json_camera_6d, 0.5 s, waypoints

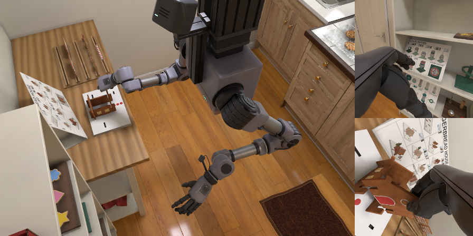R -400 -168 1650, -25 1 97, -91 35 -24, 2, tips 15 38 124, 21 55 125, 5 55 125, -12 43 56, -28 40 51. L 12 323 1223, -69 41 60, 30 -60 74, 96, tips 15 12 123, 26 -105 124, 5 -106 125, -16 -106 122, -40 -102 103. Base. Camera 1425, -1 -58 -81
{"right": {"position": [-0.400, -0.168, 1.650], "rotation": [0.341, 0.937, 0.078, -0.906, 0.350, -0.239], "gripper": 0.002, "thumb": [0.015, 0.038, 0.124], "index": [0.021, 0.055, 0.125], "middle": [0.005, 0.055, 0.125], "ring": [-0.012, 0.043, 0.056], "little": [-0.028, 0.040, 0.051]}, "left": {"position": [0.012, 0.323, 1.223], "rotation": [-0.665, -0.688, -0.291, 0.297, -0.601, 0.742], "gripper": 0.096, "thumb": [0.015, 0.012, 0.123], "index": [0.026, -0.105, 0.124], "middle": [0.005, -0.106, 0.125], "ring": [-0.016, -0.106, 0.122], "little": [-0.040, -0.102, 0.103]}, "base": [0.000, 0.000, 0.000]}

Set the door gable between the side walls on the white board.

{"right": {"position": [-0.400, -0.148, 1.677], "rotation": [0.338, 0.938, 0.080, -0.906, 0.347, -0.242], "gripper": 0.000, "thumb": [0.017, 0.055, 0.118], "index": [0.020, 0.047, 0.122], "middle": [0.005, 0.047, 0.121], "ring": [-0.012, 0.043, 0.056], "little": [-0.028, 0.040, 0.051]}, "left": {"position": [0.012, 0.323, 1.223], "rotation": [-0.665, -0.688, -0.291, 0.297, -0.600, 0.743], "gripper": 0.096, "thumb": [0.015, 0.012, 0.123], "index": [0.026, -0.105, 0.124], "middle": [0.005, -0.106, 0.125], "ring": [-0.016, -0.106, 0.122], "little": [-0.040, -0.102, 0.103]}, "base": [0.000, 0.000, 0.000]}
